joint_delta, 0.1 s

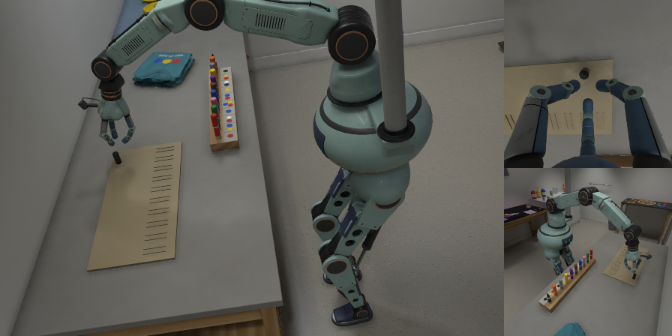R joints 8 60 55 7 48 111, 701 -84 875, 20 5 -98, -54 -83 -15, 29, tips 0 -22 146, 19 12 147, -20 12 147. Torso joints 300. Base. Camera 226 1161 1720, 4 -77 -64, -99 5 -13

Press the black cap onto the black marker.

R480554411451539553501t500500500i500500500m501500500 B500500500
